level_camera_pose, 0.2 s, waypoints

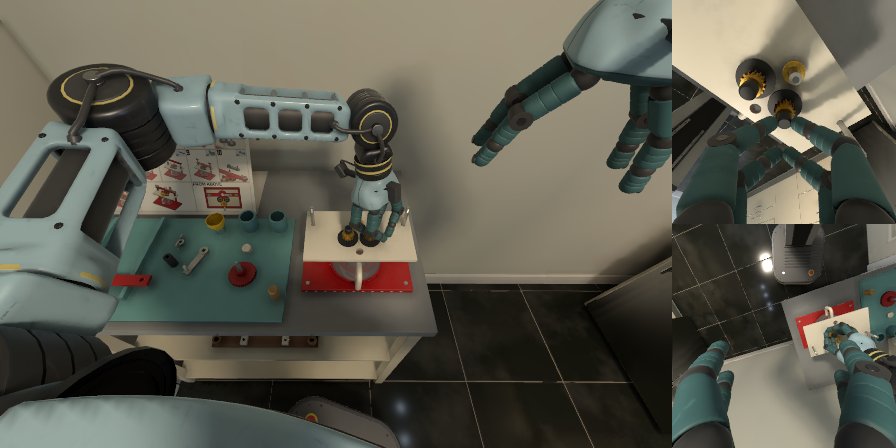R 219 165 221, 0 100 0, -95 0 30, 112, tips 19 -66 131, 19 66 131, -19 66 131, -19 -66 131. L 84 414 317, 17 97 -15, 71 -1 70, 12, tips 19 14 131, 19 -14 131, -19 -9 129, -19 7 129. Base. Camera 585, 0 78 63, 100 0 0
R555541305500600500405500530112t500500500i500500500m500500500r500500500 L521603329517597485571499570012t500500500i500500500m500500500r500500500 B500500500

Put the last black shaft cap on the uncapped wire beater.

L521603329517597485571499570000t500498500i500503499
